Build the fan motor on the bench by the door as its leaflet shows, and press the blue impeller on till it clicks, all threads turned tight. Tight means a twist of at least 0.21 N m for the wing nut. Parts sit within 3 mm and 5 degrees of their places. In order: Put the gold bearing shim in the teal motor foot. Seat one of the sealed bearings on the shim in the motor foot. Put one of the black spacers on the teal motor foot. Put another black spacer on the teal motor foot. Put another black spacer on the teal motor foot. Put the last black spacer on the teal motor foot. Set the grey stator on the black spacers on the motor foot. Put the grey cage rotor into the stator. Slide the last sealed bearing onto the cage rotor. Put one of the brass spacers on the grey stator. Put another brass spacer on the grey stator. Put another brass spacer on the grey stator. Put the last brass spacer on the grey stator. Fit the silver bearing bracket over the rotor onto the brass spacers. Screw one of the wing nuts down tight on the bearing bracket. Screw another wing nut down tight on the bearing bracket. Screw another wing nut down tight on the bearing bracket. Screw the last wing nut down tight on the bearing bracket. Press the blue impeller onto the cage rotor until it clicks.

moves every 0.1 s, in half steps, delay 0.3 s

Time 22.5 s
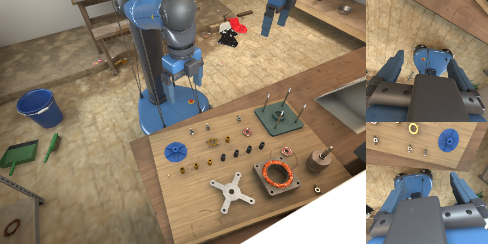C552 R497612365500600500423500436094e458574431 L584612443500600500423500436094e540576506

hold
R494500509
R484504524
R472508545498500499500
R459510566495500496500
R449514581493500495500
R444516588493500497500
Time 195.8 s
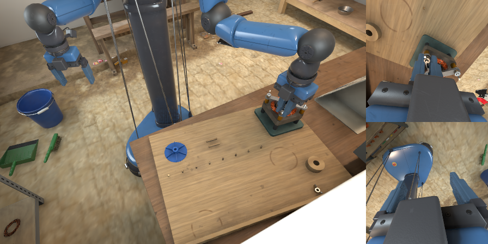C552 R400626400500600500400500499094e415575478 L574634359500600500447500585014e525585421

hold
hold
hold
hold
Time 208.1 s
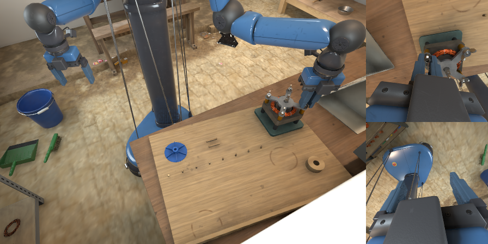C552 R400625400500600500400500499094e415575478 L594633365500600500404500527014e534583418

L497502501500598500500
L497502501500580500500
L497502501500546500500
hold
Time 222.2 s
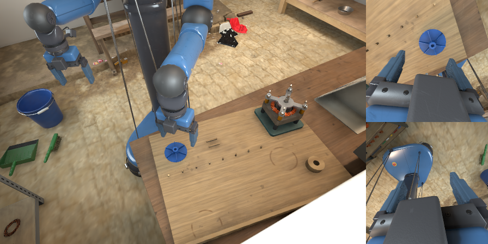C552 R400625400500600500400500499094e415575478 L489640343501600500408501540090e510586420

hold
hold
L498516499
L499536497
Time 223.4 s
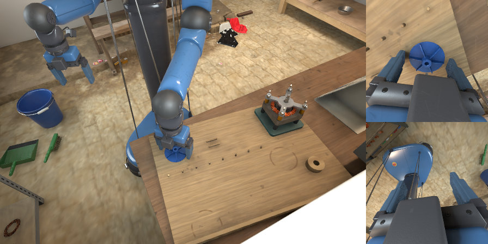C552 R400625400500600500400500499094e415575478 L487658341500600500408500539090e509585417

hold
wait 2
L503484502
L513470506
L537462513500494500500
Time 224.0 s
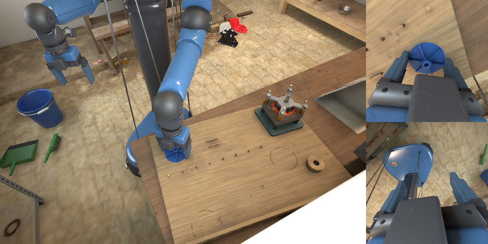C552 R400625400500600500400500499094e415575478 L487659341500600500408500539077e509585417

L563460520500490500500
L582462525500488500500
L591464529500486500500
L593466530501484498500
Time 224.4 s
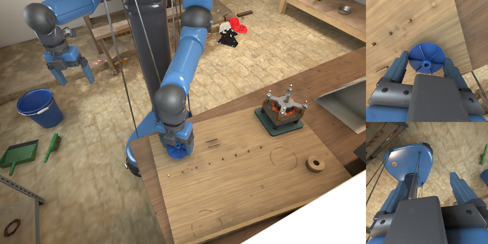C552 R399625400500600500400500499094e415575478 L493652343500600499407500536077e512586422

L593468530501484498500
L594468531501484498500
L594466528501486498500
L594466528501486498500
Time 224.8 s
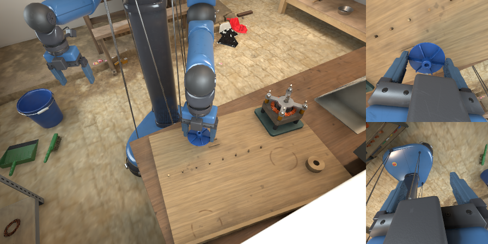C552 R400625400500600500400500499094e416575478 L512644350499600499403500526077e514587431

L596466530501484498500
L594466531501484498500
L594466531501486498500
L596466530501486498500
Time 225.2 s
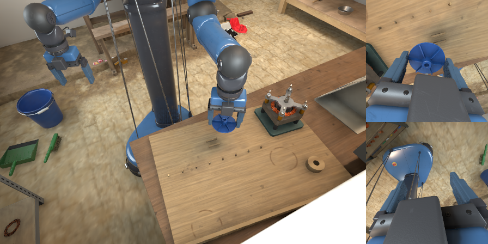C552 R400625400500600500400500499094e416575478 L533636356499600499401499515077e515587434

L594466528501484498500
L594466528501484498500
L596468530501486498500
L592480527501486498500
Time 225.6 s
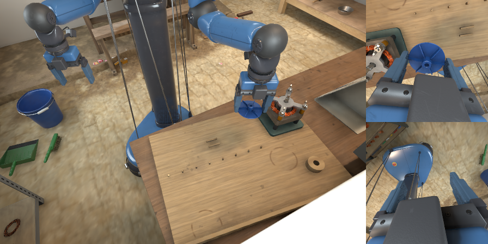C552 R400625400500600500400500499094e415575478 L553629363499600499400499504077e517587431

L586494526501486498500
L566500520501490498500
L543500511501494498500
L520500506
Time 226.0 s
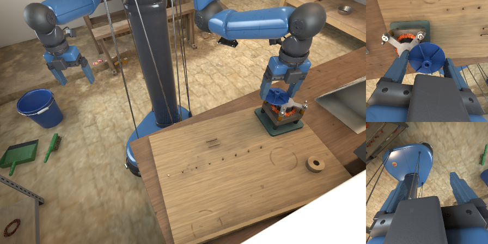C552 R400625400500600500400500499094e416575478 L573624369500600499400499492077e523586426

L506498502500498500500
hold
hold
hold
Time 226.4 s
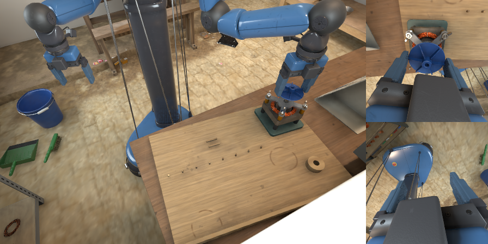C552 R400625400500600500400500499094e415575478 L581624372500600500401500488077e525586425

hold
hold
L500502500
hold
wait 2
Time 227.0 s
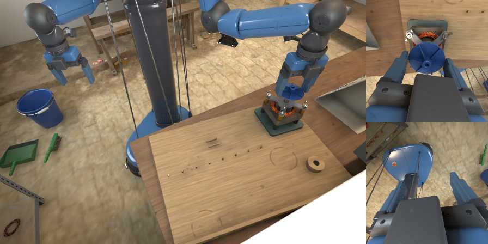C552 R400625400500600500400500499094e415575478 L582624372500600500401500488077e525586425

L500508500
L499518502
L499522502
L500520500
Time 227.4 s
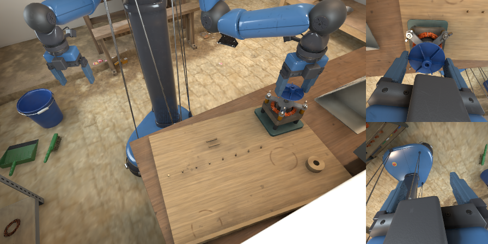C552 R400625400500600500400500499094e415575478 L582625372500600500401500488077e525586425

L500518500
L500518500
L500516500
L499520502
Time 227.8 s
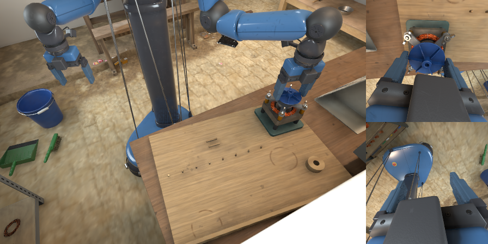C552 R400625400500600500400500499094e415575478 L581629372500600500401500488077e524586426

L500526500
L500530500
L499530502
L499526502
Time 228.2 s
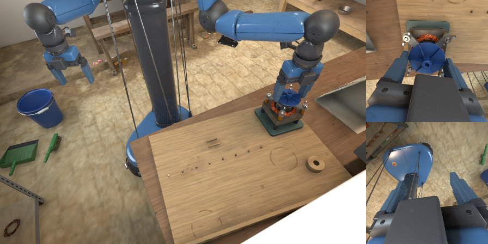C552 R399625400500600500400500499094e415575478 L581630372501600499401501488077e524586426

hold
hold
L499514502
L499506502
L499498502
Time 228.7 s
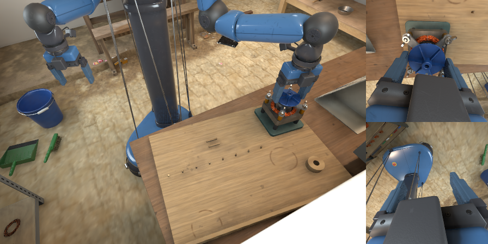C552 R399625400500600500400500499094e415575478 L581631372501600499401501488077e524586426

L499492502
L499490502
hold
hold
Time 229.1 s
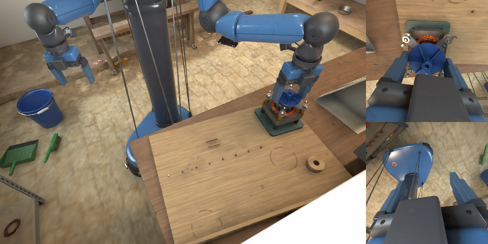C552 R400625400500600500400500499094e415575478 L581631372500600500401500488077e524586426

hold
hold
L499498502
hold
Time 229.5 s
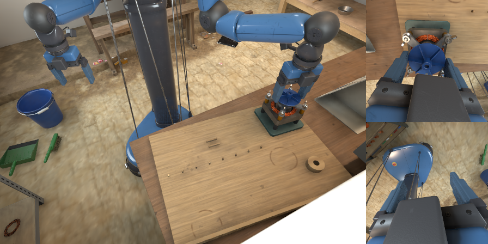C552 R400625400500600500400500499094e415575478 L581631372500600500401500488077e524586426

hold
hold
L499498502
hold
hold
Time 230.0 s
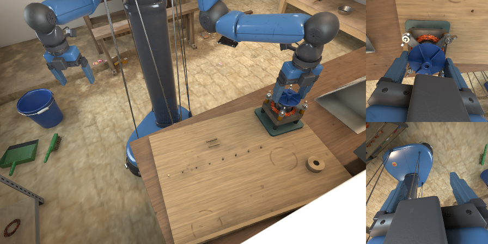C552 R400625400500600500400500499094e415575478 L581631372500600500401500488077e524586426

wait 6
L500500500500500500511
hold
hold
hold
hold
hold
L500490500
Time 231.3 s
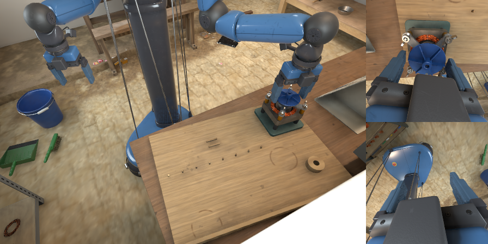C552 R400625400500600500400500499094e415575478 L581631372500600500401500488088e524586426

L500472500
L500454500
L501440506498500496500
L502442523494500494500
L501460553494500494500
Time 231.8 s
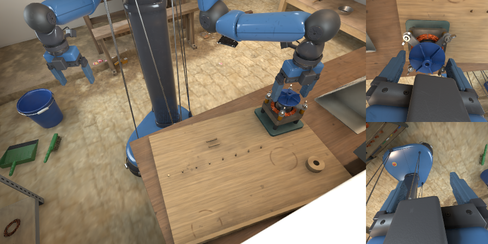C552 R400625400500600500400500499094e415575478 L581627372500600500401500488088e525586425

L500478577496500492500
L499488588497500493500
L499490588499500494500
L501490582501500496500
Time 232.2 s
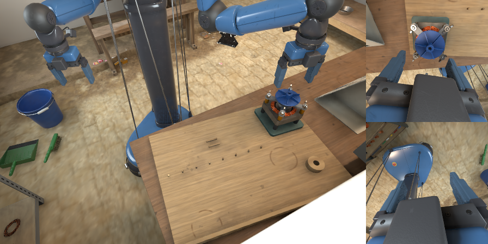C552 R400625400500600500400500499094e415575478 L582617380505600496401504488088e520587431

L500492569502500497500
L500496550
L499498531503500499500
L498500513
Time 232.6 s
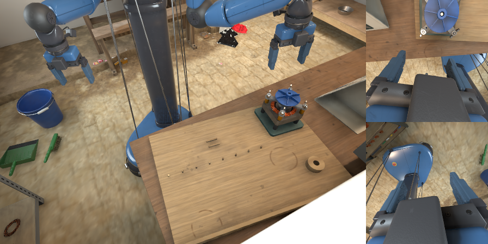C552 R400625400500600500400500499094e415575478 L582614398508599494401508488088e511587437

L501500503502500501500
hold
L500500500
hold
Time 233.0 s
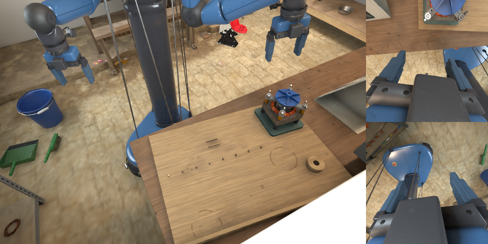C552 R400625400500600500400500499094e415575478 L581614404509600495401508488088e509587437

hold
hold
hold
hold
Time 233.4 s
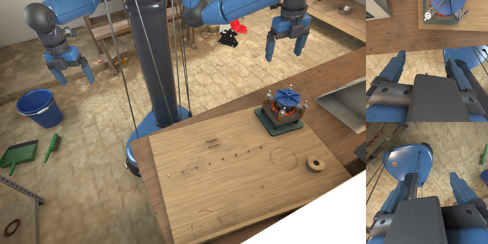C552 R400625400500600500400500499094e415575478 L581614404509600496401508488088e510587437

hold
hold
hold
hold
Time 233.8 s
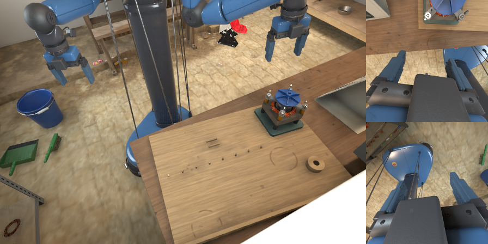C552 R400625400500600500400500499094e415575478 L581614404509600496401508488088e510587437

hold
hold
hold
hold
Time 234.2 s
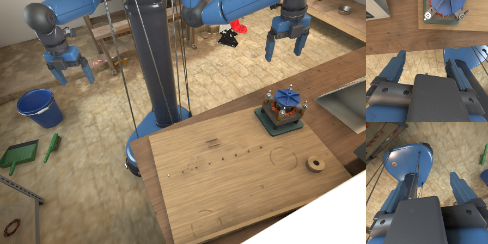C552 R400625400500600500400500499094e415575478 L581614404508600496401508488088e510587437

done
